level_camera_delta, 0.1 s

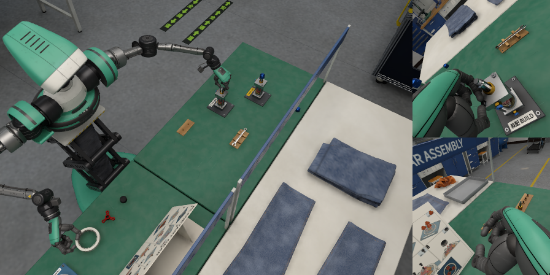R -469 1303 360, 72 67 -18, -25 1 -97, 6, tips 17 32 106, 18 62 108, 7 43 74, -9 40 66, -22 39 59. L 109 1444 1275, 0 100 1, -82 -1 57, 1, tips 17 -34 106, 20 -56 108, 7 -45 63, -10 -43 56, -22 -42 51. Base. Camera 1574, 1 84 55, 100 -2 0

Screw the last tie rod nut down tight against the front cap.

R499500500t500500500i500500500m500500500r500500500l500500499 L498496501500464500504t500502500i500498500m500501501r500500500l500500500 B500500500
